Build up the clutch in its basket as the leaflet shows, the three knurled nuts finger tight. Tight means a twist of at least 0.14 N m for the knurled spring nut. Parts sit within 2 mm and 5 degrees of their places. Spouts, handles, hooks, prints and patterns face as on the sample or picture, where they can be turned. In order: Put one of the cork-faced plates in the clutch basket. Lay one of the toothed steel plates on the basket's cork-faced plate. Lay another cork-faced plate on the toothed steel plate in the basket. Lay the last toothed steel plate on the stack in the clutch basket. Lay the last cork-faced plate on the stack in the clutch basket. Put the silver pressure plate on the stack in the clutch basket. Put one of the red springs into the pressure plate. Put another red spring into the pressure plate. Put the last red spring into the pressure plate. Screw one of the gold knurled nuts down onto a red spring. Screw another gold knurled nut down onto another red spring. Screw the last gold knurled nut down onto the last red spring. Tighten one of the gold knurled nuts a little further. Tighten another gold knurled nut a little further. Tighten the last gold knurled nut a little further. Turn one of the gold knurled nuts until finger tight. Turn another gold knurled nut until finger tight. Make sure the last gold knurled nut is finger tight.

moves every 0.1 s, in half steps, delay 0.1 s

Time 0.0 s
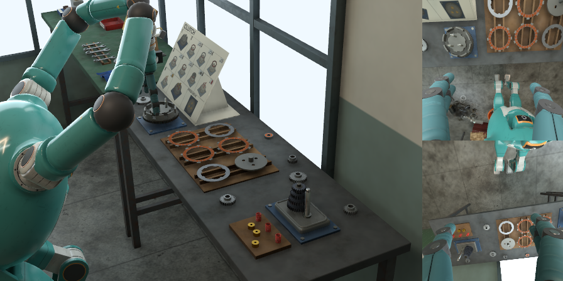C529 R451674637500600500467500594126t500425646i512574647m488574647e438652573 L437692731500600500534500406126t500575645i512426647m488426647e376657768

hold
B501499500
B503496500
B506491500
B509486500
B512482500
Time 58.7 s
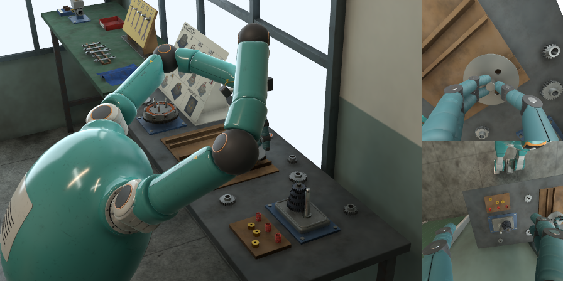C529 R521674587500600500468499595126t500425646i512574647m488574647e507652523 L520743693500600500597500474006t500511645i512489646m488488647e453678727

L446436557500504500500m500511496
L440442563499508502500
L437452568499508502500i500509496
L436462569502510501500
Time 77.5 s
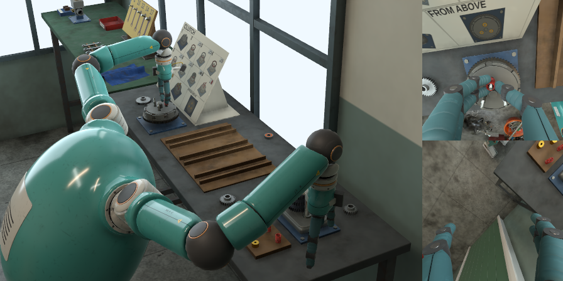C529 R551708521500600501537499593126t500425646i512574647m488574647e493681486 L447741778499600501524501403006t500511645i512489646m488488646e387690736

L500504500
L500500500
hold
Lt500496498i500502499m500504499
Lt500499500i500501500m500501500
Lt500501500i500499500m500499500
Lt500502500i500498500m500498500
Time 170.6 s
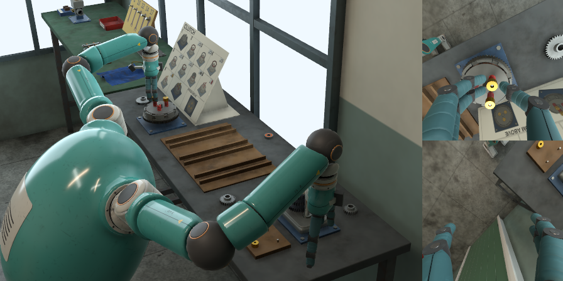C529 R551708522500600501537499593126t500425646i512574647m488574647e493681487 L436737780500600500493500600022t500520645i512481646m488481646e379690733

L498500499500390500500e498498499
L498500499500388500500
L498500499500388500500
L501500498500390500500e500502500
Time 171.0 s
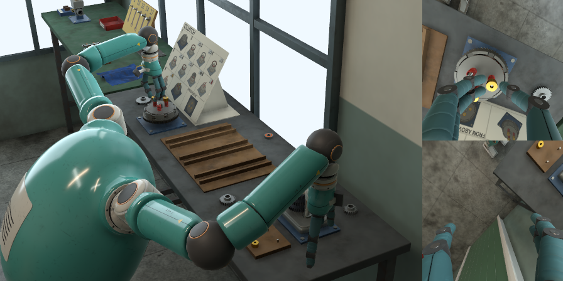C529 R551708522500600501537499593126t500425646i512574647m488574647e493681487 L436737780500600500415500553022t500520645i512481646m488481646e378688733

L501500498500392500500
L500500500500402500500
L498500499500416500500
L500500500501450498500
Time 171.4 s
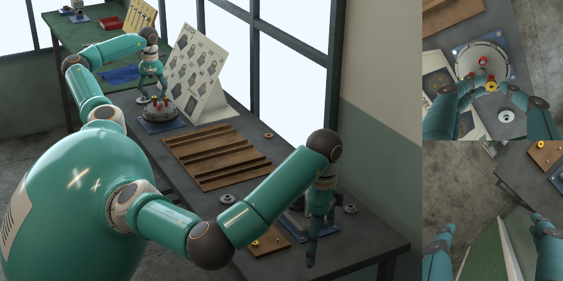C529 R551708522500600501537499593126t500425646i512574647m488574647e493681487 L436737779500600500401500490022t500520645i512481646m488481646e378688733

hold
L500500500500498500500
hold
Lt500496500i500504500m500504500
L500500500500502500500t500495500
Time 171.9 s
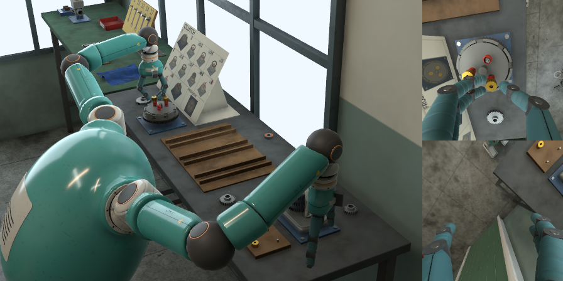C529 R551708522500600501537499593126t500425646i512574647m488574647e493681487 L436737779500600500403500475022t500520645i512481646m488481646e378688732

L500500500500504500500t500495500i500504500m500505500
L498502499500506500500t500495500i500504500m500505500
L497502501500512500500t500495500i500504500m500505500e499508502
L499500502500530500500t500501500i500504500m500499500
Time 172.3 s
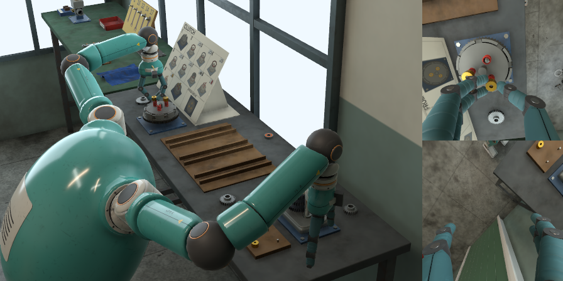C529 R551708522500600501537499593126t500425646i512574647m488574647e493681487 L435737779500600500402500478013t500515646i512485646m488485647e378688732

L499500502500552500500t500499500i500501500m500502500
L499502502500580500500t500493497i500504498m500505498
L499502502500600500500t500487495i500508497m500509497e501508503
L501500503500608500500t500486494i500510496m500510496
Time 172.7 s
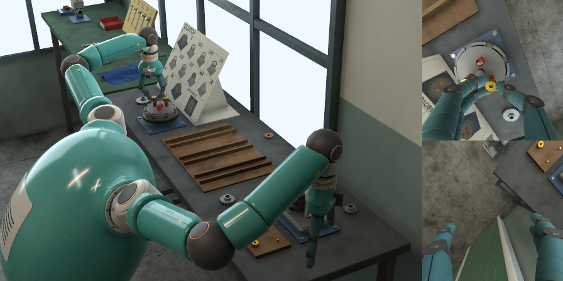C529 R551708522500600501537499593126t500425646i512574647m488574647e493681487 L435737780500600500403500526010t500513645i512486647m488486647e378689732

L502500501500610500500m500511496
L502500501501612503500t500490496i500507497m500508497e503502502
L503500499501612503500
L503500499500610500500t500489495i500508497m500509497
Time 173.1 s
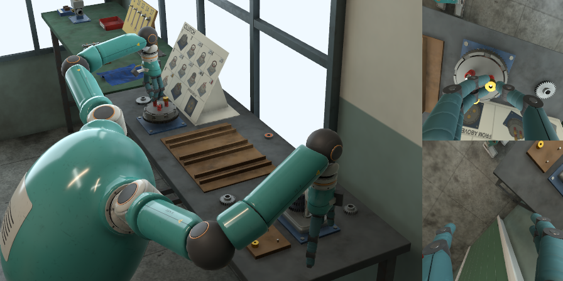C529 R551708522500600501537499593126t500425646i512574647m488574647e493681487 L436738780500600500454500589009t500513645i512487646m488487646e379689733

L503500499500610500500t500489495i500507497m500508497e502502501
L503500499500610500500t500488495i500508497m500509497
L501500498500610500500t500486493i500509496m500510496e502508504
L502500497500610500500i500510496m500511496
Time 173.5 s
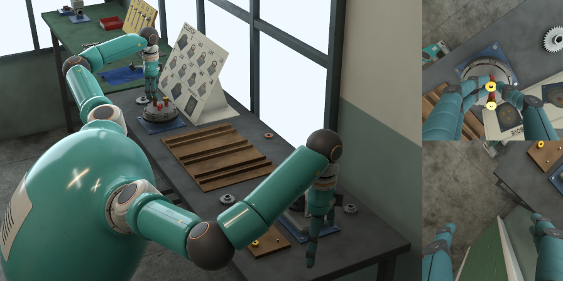C529 R551708522500600501537499593126t500425646i512574647m488574647e493681487 L436738780500600500535500594008t500513645i512487646m488487646e379690733

L502500497500610500500t500487494i500509497m500509497
L500500496500612500500t500486493i500510496m500510496e501506503
L500500496500612500500
L500500496500610500500t500485493
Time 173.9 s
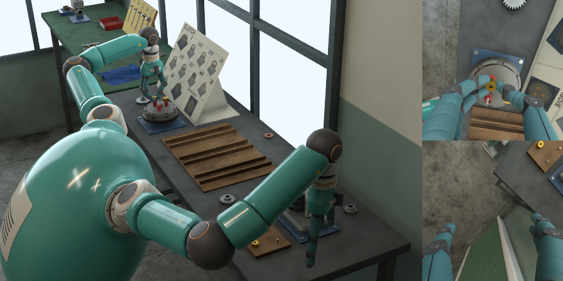C529 R551708522500600501537499593126t500425646i512574647m488574647e493681487 L437738780500600500588500547008t500513645i512488646m488488646e379691733

L500498496502610501500
L498500496502610501500e497504498
L498500496500610500500
L498498496500610500500e497508501
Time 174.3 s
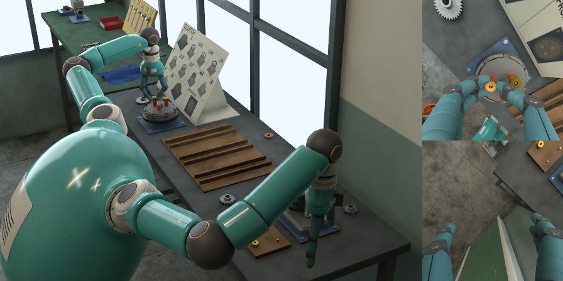C529 R551709522500600501537499593126t500425646i512574647m488574647e494682487 L437738779500600500590500457008t500513645i512488646m488488646e379691733

L497500498500610500500
L497500498500610500500
L497498498500610500500e497504498
L496500500500612500500
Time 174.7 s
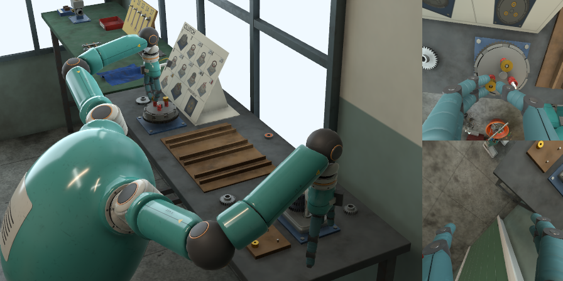C529 R551708522500600501537499593126t500425646i512574647m488574647e493682487 L436738779500600500529500404008t500513645i512487646m488487646e378692733

L496500500499610502500e501510503
L496500500499598502500
L497500501500582500500
L497498501500550500500t500489495i500509497m500509497
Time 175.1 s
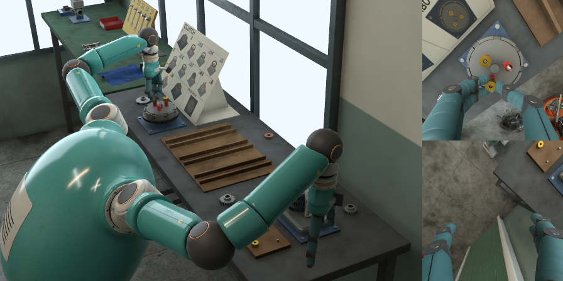C529 R552708522500600501537499593126t500425646i512574647m488574647e493681487 L436738779500600500454500411008t500512645i512487646m488487646e378693733

Lt500487494i500510496m500510496
L500500500500502500500t500486494i500511496m500511496
hold
Lt500490496i500508497m500508497
L499498502500498500500t500497499i500503499m500503499
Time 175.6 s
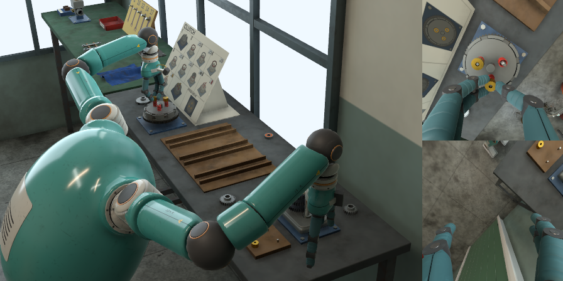C529 R551708522500600501537499593126t500425646i512574647m488574647e493681487 L436738779500600500441500419008t500512645i512487646m488487646e378692733

L501498503500492500500t500501500i500499500m500499500
L502498501500470500500t500502500i500498500m500498500
L500498500500444500500t500503499i500496500m500497500
L500500500500418500500t500503499i500495500m500496500e500502500
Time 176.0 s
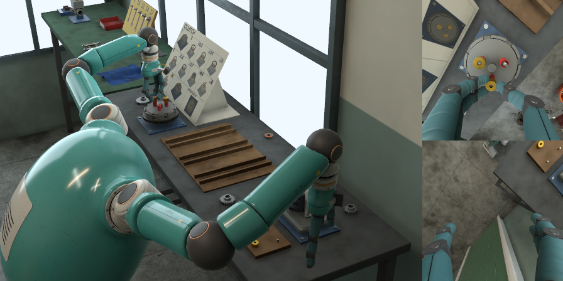C529 R551708522500600501537499593126t500425646i512574647m488574647e493681487 L436737779500600500450500413012t500515646i512486646m488485647e378692733

L502500501500400500500t500505500i500495500
L502500501500392500500m500497500e502502501
L503500499500390500500i500499500
L503500499500390500500
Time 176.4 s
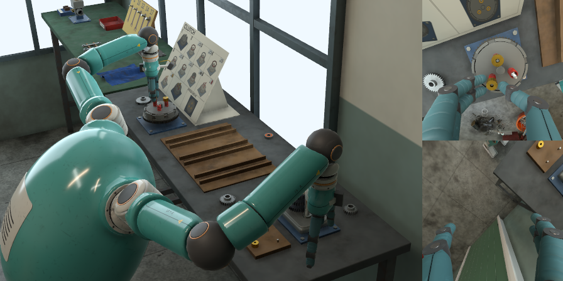C529 R551708522500600501537499593126t500425646i512574647m488574647e493681487 L436737779500600500528500404022t500520645i512480646m488481647e379692733

L502500501500390500500e502500501
L500500500500388500500
L500500500500388500500
L500500500500390500500e500498500
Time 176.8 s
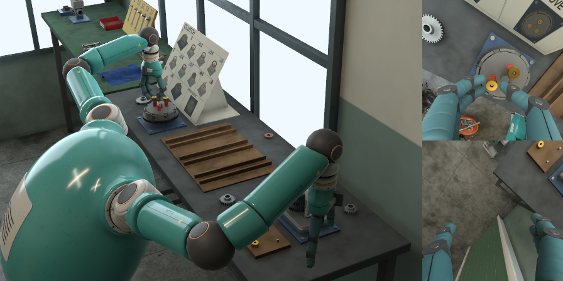C529 R551708522500600501537499593126t500425646i512574647m488574647e493681487 L436737779500600500585500448022t500520645i512480646m488481647e379691733

L501500503500390500500
L501500503500390500500
L499500502500390500500e500500500
L500500500500388500500
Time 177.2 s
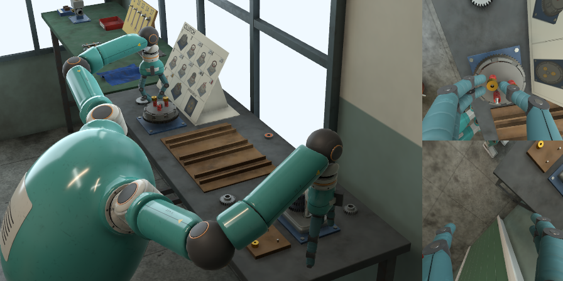C529 R551708522500600501537499593126t500425646i512574647m488574647e493681487 L436737780500600500596500528022t500520645i512480646m488481647e379690733

L499500502500388500500
L499500502500390500500e500500500
L500500500500390500500
L498500499500390500500
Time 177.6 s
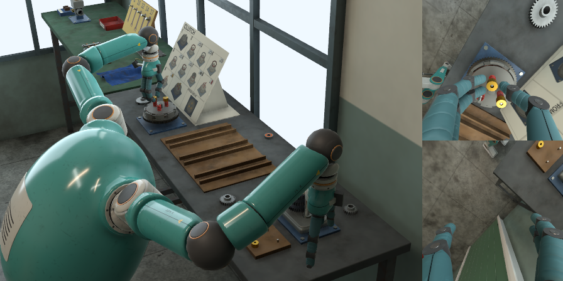C529 R551708522500600501537499593126t500425646i512574647m488574647e493681487 L436737780500600500544500590022t500520645i512480646m488481647e379690733

L498500499500390500500e498498499
L498500499500388500500
L500500500500388500500
L498500499500390500500e500498500
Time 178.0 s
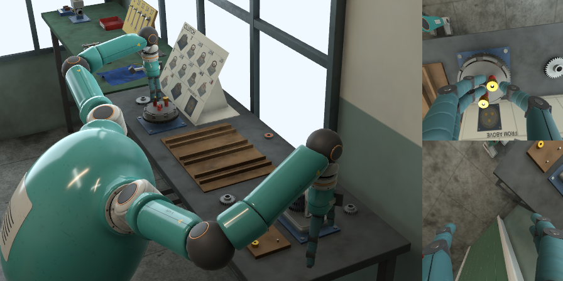C529 R551708522500600501537499593126t500425646i512574647m488574647e493681487 L436737780500600500463500593022t500520645i512480646m488481647e378689733

L498500499500390500500
L498500499500390500500e500500500
L500500500500392500500
L500500500500400500500
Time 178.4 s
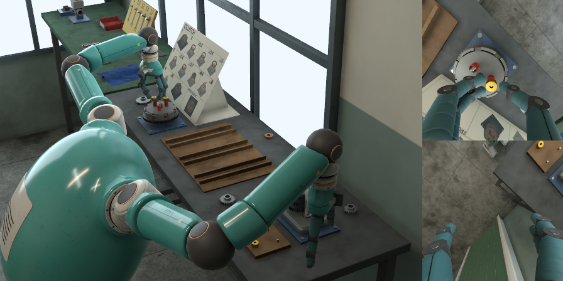C529 R551709522500600501537499593126t500425646i512574647m488574647e493681487 L436737780500600500403500525022t500520645i512480646m488481647e378689733

L501500498500416500500e498500499
L501500498500450500500
hold
hold
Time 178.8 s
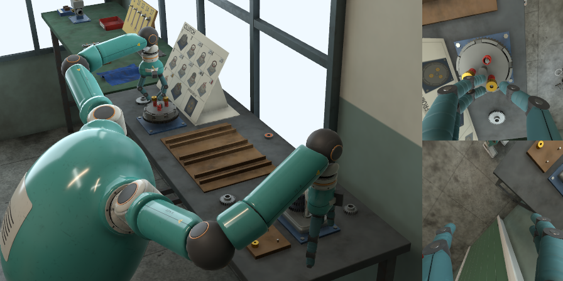C529 R551708522500600501537499593126t500425646i512574647m488574647e493681487 L436737779500600500403500476022t500520645i512480646m488481647e378688733

hold
L499500502501502498500t500495500i500505500m500505500
L497500501501504498500
L497502501500506500500m500505500
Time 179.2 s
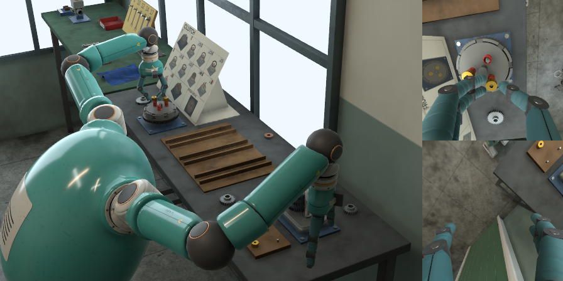C529 R551708522500600501537499593126t500425646i512574647m488574647e493681487 L436737779500600500403500476018t500518645i512483646m488483647e378688732

L499502502500512500500t500495500i500505500m500505500
L500502500500530500500i500505500m500505500
L499500502500552500500t500500501i500501500m500501500
L499500502500580500500t500495498i500504498m500504498e500502500
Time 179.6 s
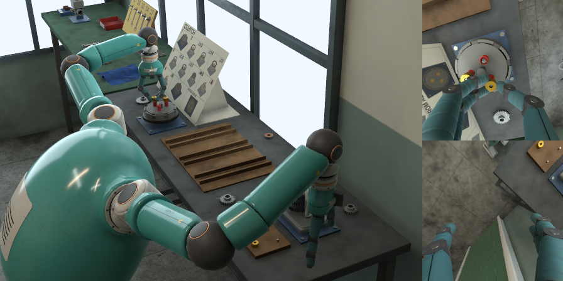C529 R551708522500600501537499593126t500425646i512574647m488574647e493681487 L435738780500600500400500493011t500514646i512486647m488487647e378688732

L499500502500600500500t500489495i500508496m500508496
L501500503500608500500t500487494i500510496m500510496e504508505
L502500501500610500500t500490496i500508497m500508497
L502500501500612500500t500490496i500509497m500509497
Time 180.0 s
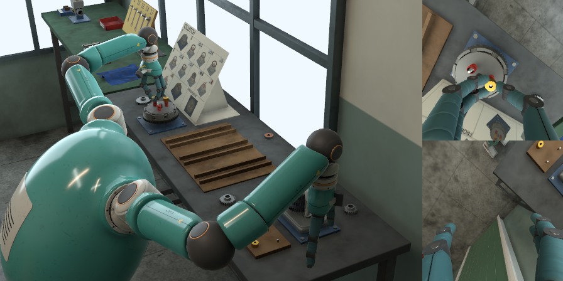C529 R551708522500600501537499593126t500425646i512574647m488574647e493681487 L436738780501600500429501570009t500513645i512486646m488487646e378689733

L502500501502610501500t500489495e502502501
L502500501502610501500t500487494i500510496m500510496
L502500501500610500500e502504501
L503500499500610500500
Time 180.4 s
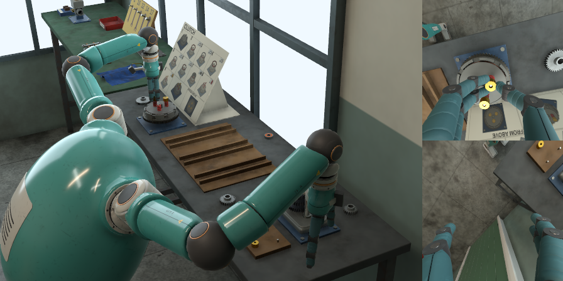C529 R551708522500600501537499593126t500425646i512574647m488574647e493681487 L436738780500600500494500600008t500513645i512487646m488488646e379689733

L501498498500612500500e501508503
L501498498502612501500
L501500498502610501500
L499500497500610500500e500502500
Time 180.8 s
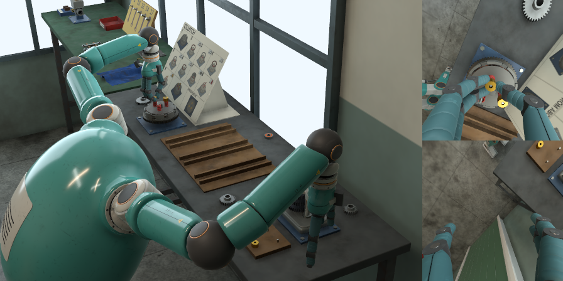C529 R552708522500600501537499593126t500425646i512574647m488574647e493681487 L437738780500600500570500571008t500513645i512487646m488488646e379690733

L499498497500610500500
L499498497500610500500
L499500497500610500500e499508502
L499500497500610500500
